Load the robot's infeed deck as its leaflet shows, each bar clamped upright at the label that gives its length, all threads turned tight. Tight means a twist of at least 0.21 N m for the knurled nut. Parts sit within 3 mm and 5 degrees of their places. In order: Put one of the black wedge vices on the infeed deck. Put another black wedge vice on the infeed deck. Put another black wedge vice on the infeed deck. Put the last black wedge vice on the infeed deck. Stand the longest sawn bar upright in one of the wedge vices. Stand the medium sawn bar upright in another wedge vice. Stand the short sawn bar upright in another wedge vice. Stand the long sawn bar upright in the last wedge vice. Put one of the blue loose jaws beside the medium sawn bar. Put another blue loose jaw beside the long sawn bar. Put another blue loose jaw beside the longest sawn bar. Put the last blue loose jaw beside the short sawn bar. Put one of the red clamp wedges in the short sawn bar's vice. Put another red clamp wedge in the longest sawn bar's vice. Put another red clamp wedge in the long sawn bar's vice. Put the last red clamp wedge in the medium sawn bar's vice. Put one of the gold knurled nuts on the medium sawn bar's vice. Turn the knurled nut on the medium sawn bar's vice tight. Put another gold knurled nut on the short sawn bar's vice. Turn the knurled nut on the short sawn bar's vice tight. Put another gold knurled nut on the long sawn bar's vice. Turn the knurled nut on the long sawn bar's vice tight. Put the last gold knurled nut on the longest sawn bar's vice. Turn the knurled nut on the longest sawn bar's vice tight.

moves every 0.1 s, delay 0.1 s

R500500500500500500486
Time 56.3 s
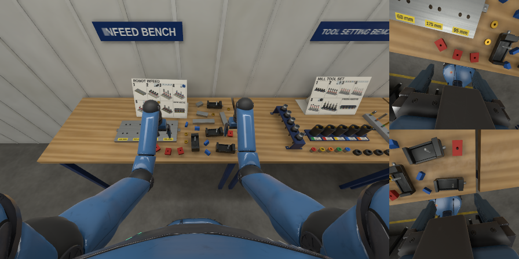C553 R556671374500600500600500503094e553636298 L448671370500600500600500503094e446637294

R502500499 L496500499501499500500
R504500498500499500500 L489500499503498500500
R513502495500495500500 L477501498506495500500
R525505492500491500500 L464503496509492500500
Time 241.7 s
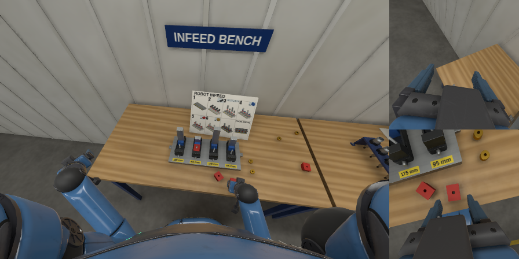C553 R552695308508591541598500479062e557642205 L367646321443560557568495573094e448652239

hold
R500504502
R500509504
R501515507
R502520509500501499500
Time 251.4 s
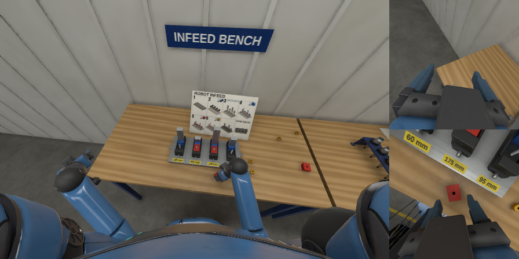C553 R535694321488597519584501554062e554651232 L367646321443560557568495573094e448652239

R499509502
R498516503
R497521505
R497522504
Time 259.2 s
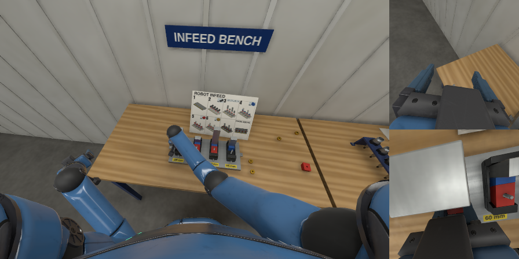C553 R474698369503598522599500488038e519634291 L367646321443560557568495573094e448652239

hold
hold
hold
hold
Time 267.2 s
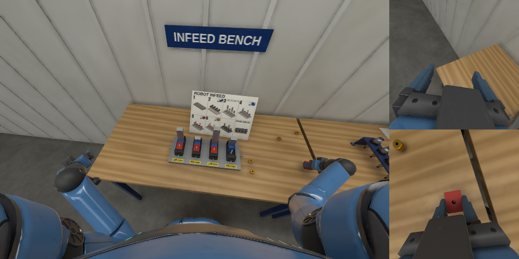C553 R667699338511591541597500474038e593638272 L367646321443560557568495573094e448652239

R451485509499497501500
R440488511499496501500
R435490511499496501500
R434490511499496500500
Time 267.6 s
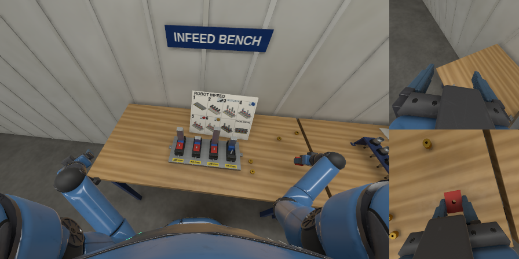C553 R647692341509592539598500478038e580645269 L367646321443560557568495573094e448652239

R433490511499496500500
R433491510499496500500
R433490510500497500500
R433490510500497500500
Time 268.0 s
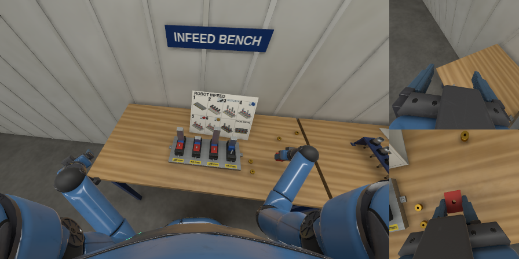C553 R619688346507592538599499484038e565650263 L367646321443560557568495573094e448652239

R434490510
R434489510501498501500
R434489512503498501500
R434491513
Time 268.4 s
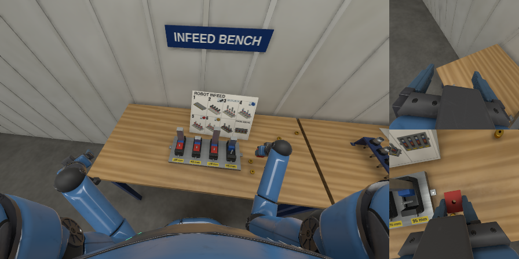C553 R590683350506592538599499487038e556652257 L367646321443560557568495573094e448652239

R437493514502499501500
R443496514502499501500
R457502512
R472507509
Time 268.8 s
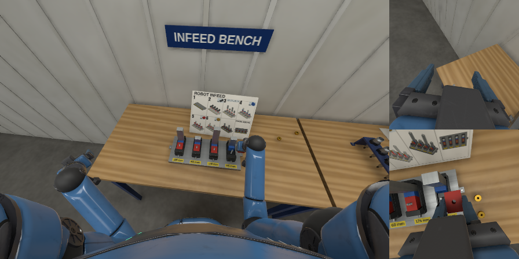C553 R563681356505591541599500488038e553652256 L367646321443560557568495573094e448652239

R487508505501500501500
R496506502
R500503500
R500501500
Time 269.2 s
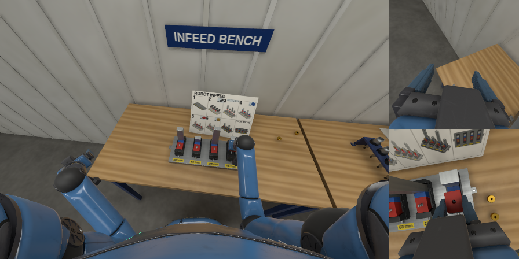C553 R555684358505591542599500488038e552652256 L367646321443560557568495573094e448652239

hold
hold
hold
R500499500501500499500
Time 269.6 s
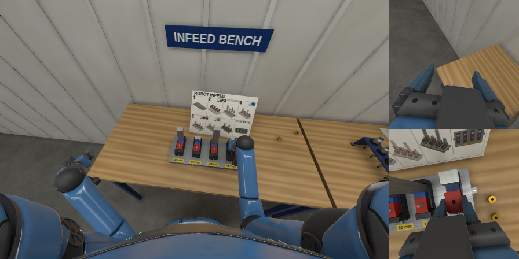C553 R555685358505591542599500488038e552652257 L367646321443560557568495573094e448652239

R500500500
R500502500
R500504499501500500500
R500505499
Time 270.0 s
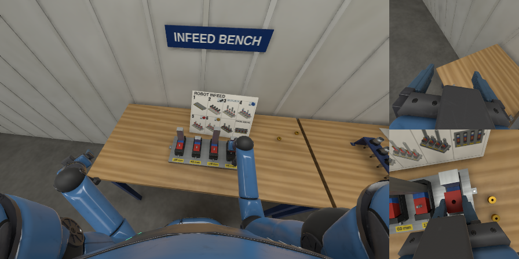C553 R555686359505590543599500488038e552652256 L367646321443560557568495573094e448652239

R500505499
R500504500
R500504500
R500504500
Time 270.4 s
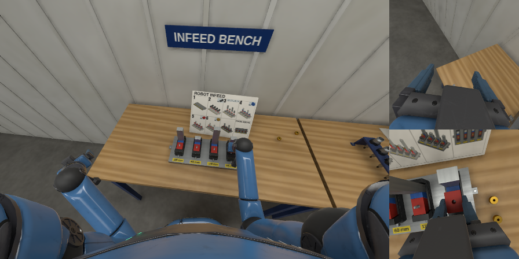C553 R556688359505590543599500488038e552652255 L367646321443560557568495573094e448652239

R500505500
R500504500
R500504500
R500504500
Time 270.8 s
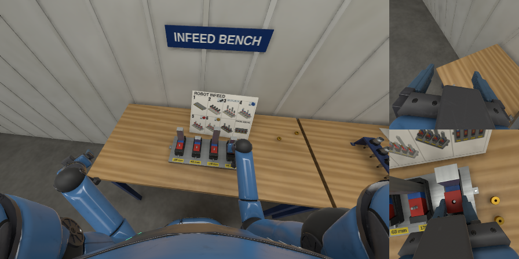C553 R556691359505590543599500488038e552652255 L367646321443560557568495573094e448652239

R500505500
R500504500
R500504500
R500504500
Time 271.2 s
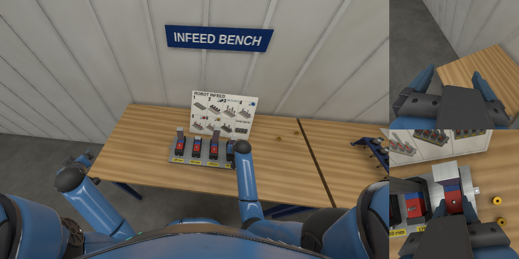C553 R556693359505590543599500488038e552652254 L367646321443560557568495573094e448652239

R500505500
R500505500
R500505500
R500504500
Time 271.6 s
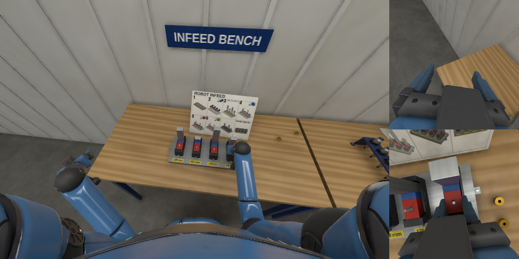C553 R556696359505590543599500488038e552652254 L367646321443560557568495573094e448652239

R500503500
hold
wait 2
R500501500500500500511
hold
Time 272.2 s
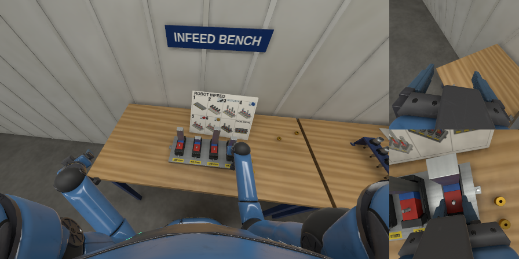C553 R556697359505590543599500488038e552652254 L367646321443560557568495573094e448652239

hold
hold
hold
hold
hold
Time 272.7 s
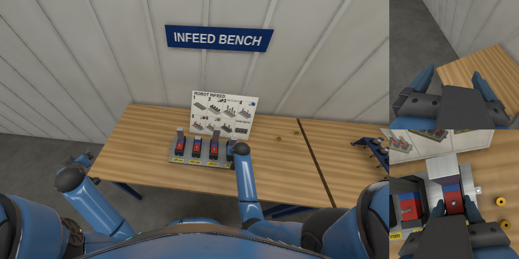C553 R556697359505590543599500488049e552652254 L367646321443560557568495573094e448652239

R500497499
R500493497
R500484492
R501477489499499500500
R509477487497494499500
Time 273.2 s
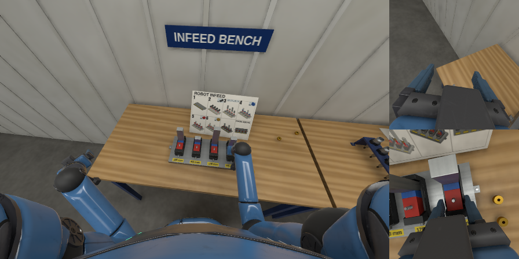C553 R556694357505590543599500488049e552652252 L367646321443560557568495573094e448652239

R518481488495488499503
R526487489493481500500
R532492491492476501500
R536496492494472502500
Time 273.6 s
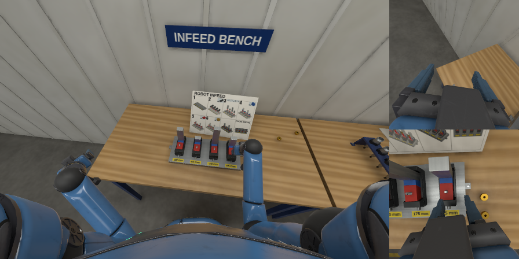C553 R563685352499593537600499506049e553652254 L367646321443560557568495573094e448652239

R537499492497469504500
R535505492501467505500
R533512492505467506500
R531517492508470505500
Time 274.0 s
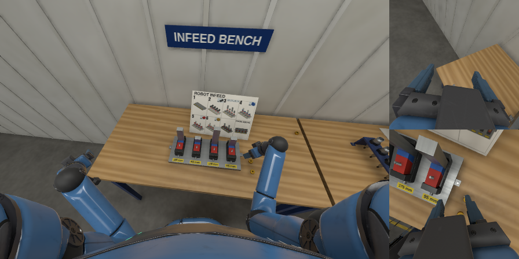C553 R578685348479594528587505549052e558651261 L367646321443560557568495573094e448652239

R528519493510474505500
R520520497509481503500
R510520500506489501500
R503514501503495500500
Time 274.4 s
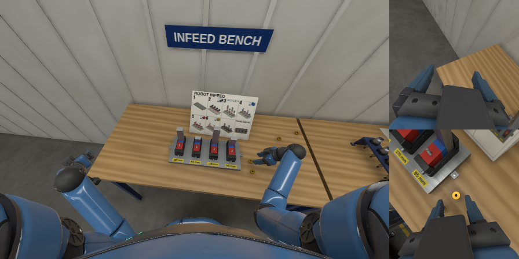C553 R590694345460587528561502579052e565649265 L367646321443560557568495573094e448652239

R499507501
R498503501
hold
hold
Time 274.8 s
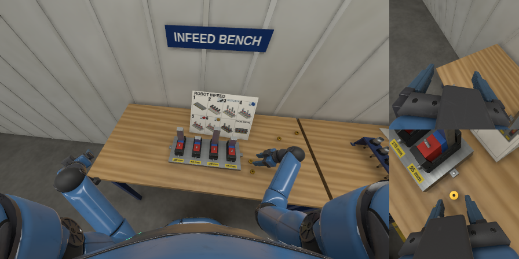C553 R590698346459587528557500582052e566649266 L367646321443560557568495573094e448652239

hold
R498503501
R496508502
R494513503
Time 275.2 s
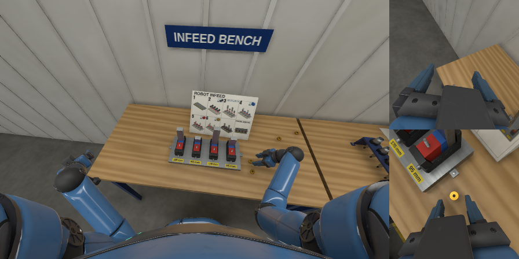C553 R590699346459587528557500582052e566649266 L367646321443560557568495573094e448652239

R492516504
R491517505
R493515504500501500500
R496510503
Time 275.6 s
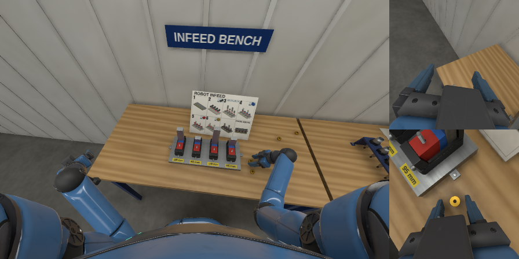C553 R586706348459587528558500582052e565649266 L367646321443560557568495573094e448652239

R497505502
hold
R500500500
R500500500500500500460
R500500500500500500460
R500500500500500500460
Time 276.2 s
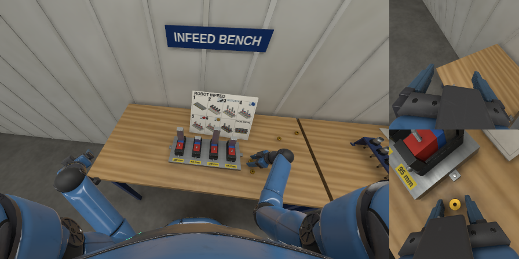C553 R585708349459587529558500581052e565649266 L367646321443560557568495573094e448652239

hold
R500499500500500500460
R500499500500500500468
hold
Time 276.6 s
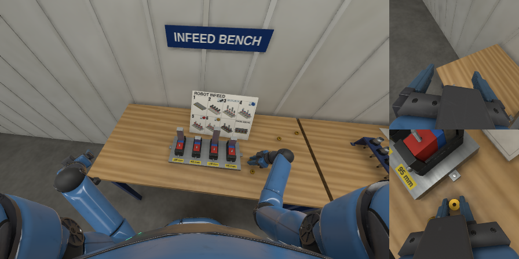C553 R585708349459587529558500581027e565649266 L367646321443560557568495573094e448652239

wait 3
R500496499
R500491499
R500480500
R499469501
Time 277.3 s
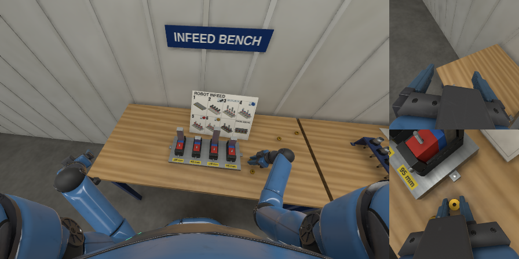C553 R585706349459587529558500581027e565649266 L367646321443560557568495573094e448652239

R495465502500499500500
R487468504
R474474509500498500500
R460481514
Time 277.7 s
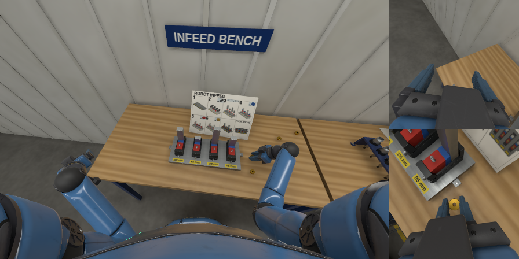C553 R583693350460587529558500582027e564649266 L367646321443560557568495573094e448652239

R451484517500498500500
R450486518500497501500
R459487515500497501500
R471490511
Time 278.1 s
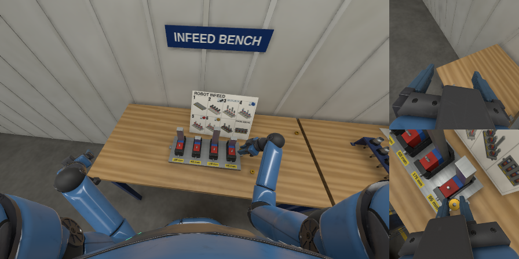C553 R563685357459587527555500584027e560650268 L367646321443560557568495573094e448652239

R484500506
R493508502
R498509500
R500506499
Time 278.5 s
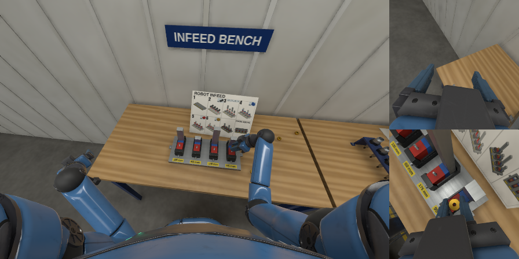C553 R555685360458587526554501584027e558649269 L367646321443560557568495573094e448652239

R501504500
R500502500
R500500500
hold
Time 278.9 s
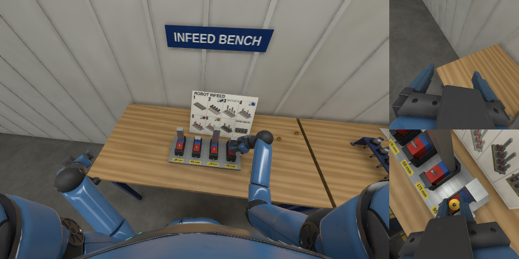C553 R554687360458587526554500584027e558649269 L367646321443560557568495573094e448652239

hold
R500500500
R500501499
R500503499501500500500
R500505500
R500505500
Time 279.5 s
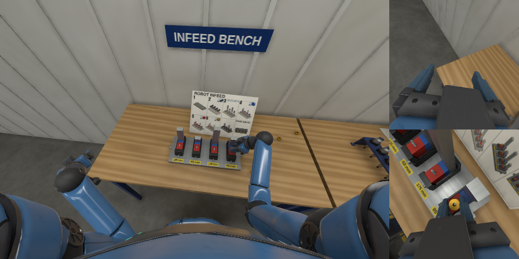C553 R554688359458587527554500584027e558650268 L367646321443560557568495573094e448652239

R500505500
R500505500
R500505500
R500504499
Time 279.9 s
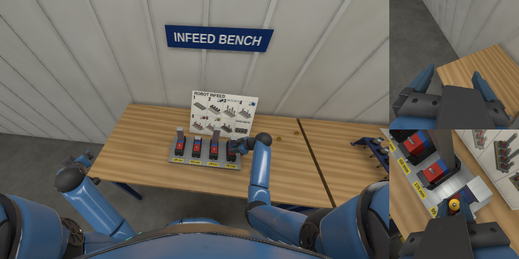C553 R554690360458587527554500584027e558650268 L367646321443560557568495573094e448652239

hold
hold
R500500500500511500500
R500500501499525500500
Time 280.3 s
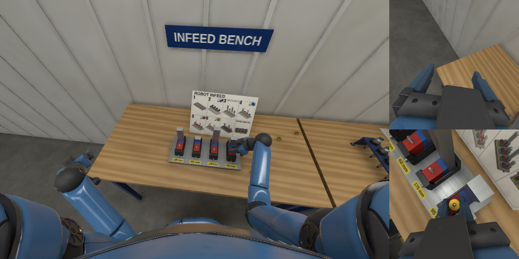C553 R555691360458587528555500583027e558650267 L367646321443560557568495573094e448652239

R501500501499538500500
R501500501500546500500
R502500501500548501500
R502500500500546501500
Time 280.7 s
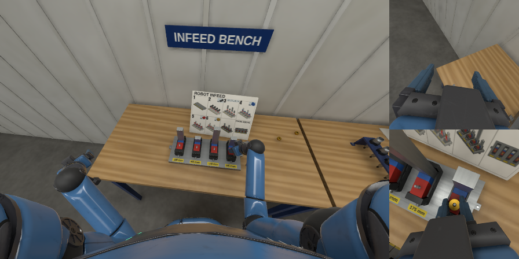C553 R555691360482587546593499537027e553652257 L367646321443560557568495573094e448652239

R502500500500545501500
R502500500500545501500
R502500499500546501500
R502500499500548501500
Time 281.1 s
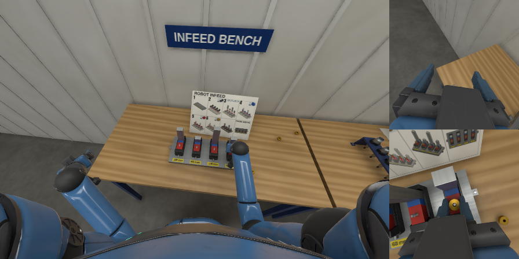C553 R556691360516587547595499469027e552652253 L367646321443560557568495573094e448652239

R502500498500551501500
R501500498500553501500
R501501498500552500510
R500500498501542500508
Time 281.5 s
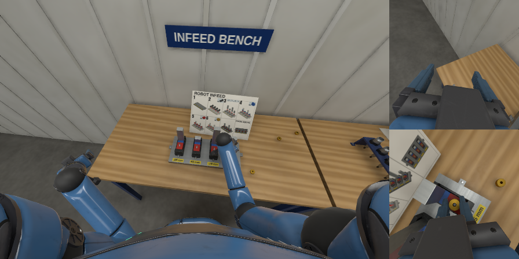C553 R557691359545587522546499411027e548650266 L367646321443560557568495573094e448652239

R500500498501528501500
R500500500500504501500
R500499501500480501500
R499500501500461501500
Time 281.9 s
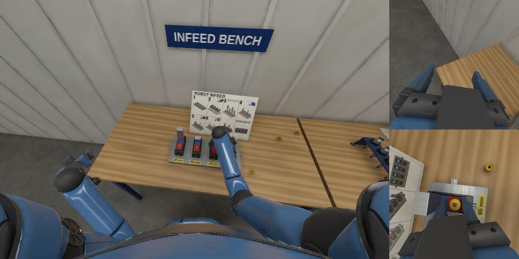C553 R557691359549587510522499402036e545647276 L367646321443560557568495573094e448652239

R499499501500449501500
R499499501501447500500
R498500502501449500500
R498500502500451500500
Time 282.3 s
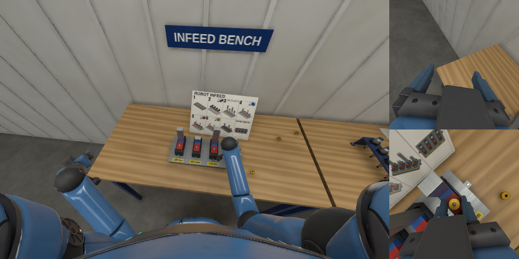C553 R556691360529587540582500442035e550651260 L367646321443560557568495573094e448652240

R498500502500453500500
R498500501501454500500
R497500500501455500500
R497500499500455500500
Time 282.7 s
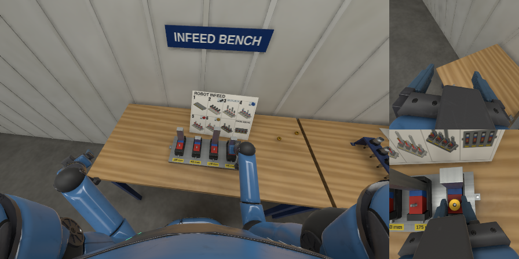C553 R556691360495587549600501510035e552652252 L367646321443560557568495573094e448652239

R498500499500452500500
R498500499500450500500
R498500499500447500500
R498500498500445500500
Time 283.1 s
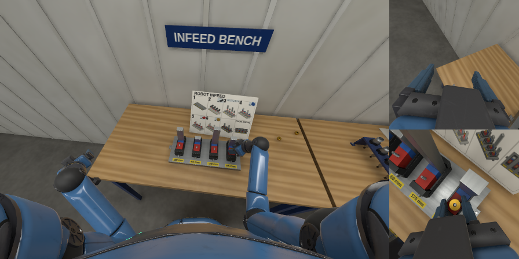C553 R554691360463587533567501574035e555651262 L367646321443560557568495573094e448652239

R499499497500450500465
R500499498500461500500
hold
R500499499500507500500
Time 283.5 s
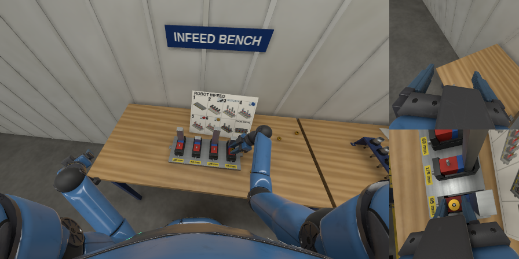C553 R554691359450586503508501600035e561646279 L367646321443560557568495573094e448652239

R500499500500530499500
R500500502501547499500
R501500502500553500500
R501500502500554500500
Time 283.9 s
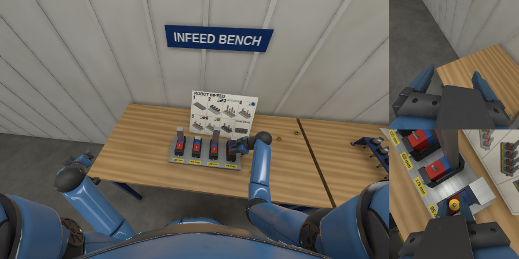C553 R554691360459587527555500583027e558649270 L367646321443560557568495573094e448652239

R501499501500552500500
R502499501500548501500
R502499500500546501500
R502500500500546500500
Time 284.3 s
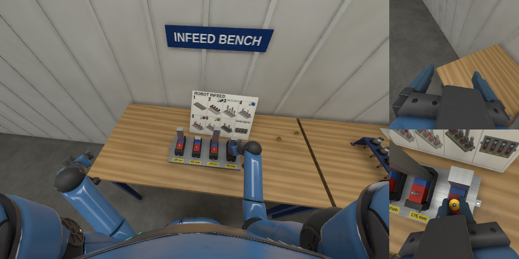C553 R555691360489587548598500522027e553652254 L367646321443560557568495573094e448652239

R502500500500545501500
R502500499500546501500
R502500499500547500500
R501500498500549501500
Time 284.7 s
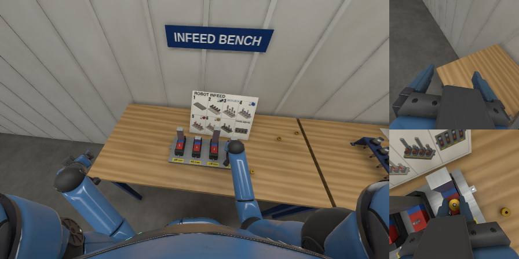C553 R557691360524587544588499453027e551652255 L367646321443560557568495573094e448652239

R501500498500553501500
R501500498500553500510
R500500498501544500508
R500500498501530500500
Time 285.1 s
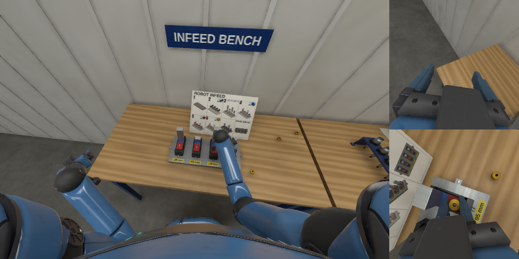C553 R557691359548587514531499405027e547649271 L367646321443560557568495573094e448652239

R499500500500505501500
R499499501500481501500
R500500500500461501500
R500500501500449501500
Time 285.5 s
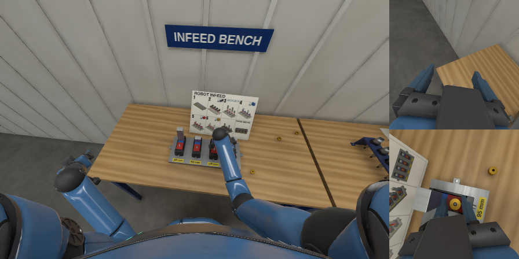C553 R557691359547587517535499406035e546648273 L367646321443560557568495573094e448652239

R499499501501447500500
R498499502501449500500
R498500502500451500500
R498501502500453500500
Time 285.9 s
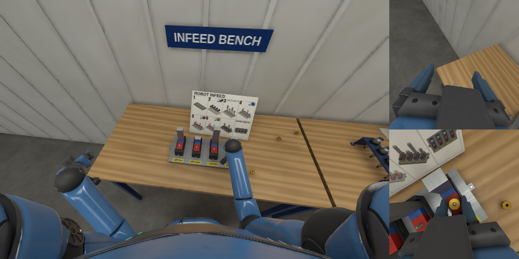C553 R556691360520587545591500458035e550652257 L367646321443560557568495573094e448652240

R498501501501454500500
R497500500500454500500
R497499499500455500500
R498500499500453500500
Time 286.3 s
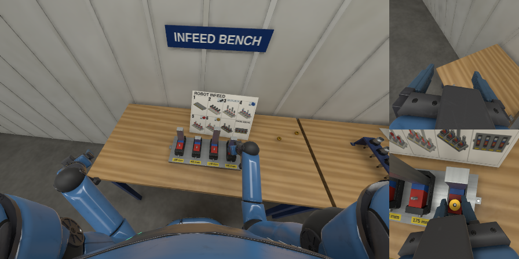C553 R555691360487587548596500527035e552652253 L367646321443560557568495573094e448652239

R498500499500450500500
R498500499500447500500
R498500498500444500500
R499499497500450500465
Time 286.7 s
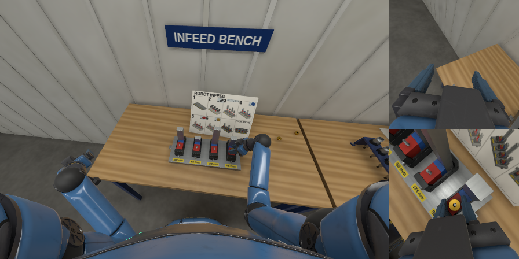C553 R554691360457587525550500586035e557650266 L367646321443560557568495573094e448652239

R500499498500461500500
hold
R499499499500507500500
R500499500500530500500
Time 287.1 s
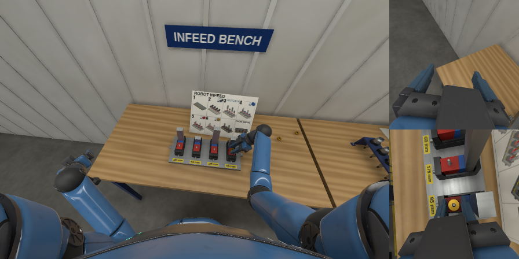C553 R554691359450587504509501600028e561645280 L367646321443560557568495573094e448652239

R501499502500547499500
R501499502500554499500
R501499502500554500500
R502499501500552501500
